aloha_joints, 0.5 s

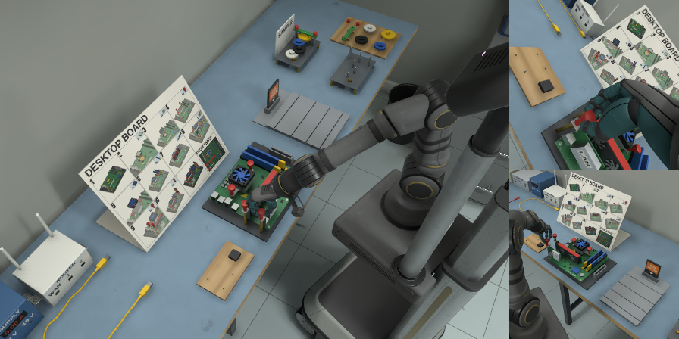R joints -27 3 35 121 -36 27 53, 292 355 123, -1 0 -100, 81 59 -1, 13, tips 13 28 104, 20 53 105, 5 54 105. Torso joints 523. Base. Camera -177 807 1157, 45 -41 -79, -67 -74 0
[-0.463, 0.044, 0.612, 2.115, -0.633, 0.480, 0.932, 0.16, 0.013, 0.028, 0.104, 0.020, 0.053, 0.105, 0.005, 0.054, 0.105, 0.523, 0.000, 0.000, 0.000]

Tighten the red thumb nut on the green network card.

[-0.638, 0.193, 0.614, 1.966, -0.910, 0.949, 1.698, 0.00, 0.015, 0.054, 0.092, 0.018, 0.040, 0.100, 0.005, 0.039, 0.098, 0.523, 0.000, 0.000, 0.000]
